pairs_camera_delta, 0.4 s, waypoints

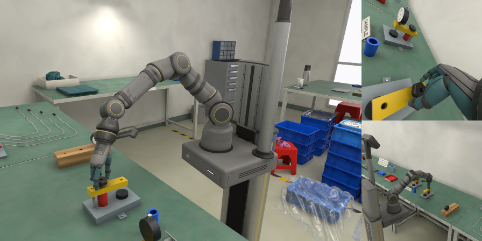R -233 180 745, -4 94 34, -23 33 -92, 30, tips 12 9 105, 13 69 105, 6 36 62. Base. Camera 1324, 3 -95 -32

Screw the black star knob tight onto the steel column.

position x=-3 y=-4 z=+0 rotation rx=-0.1 ry=-34.4 rz=-12.6 thumb thumb_x=+0 thumb_y=+0 thumb_z=+0 index index_x=+0 index_y=+0 index_z=+0 middle middle_x=+0 middle_y=+0 middle_z=+0 | base forward=+0 left=+0 turn_left=+0.0
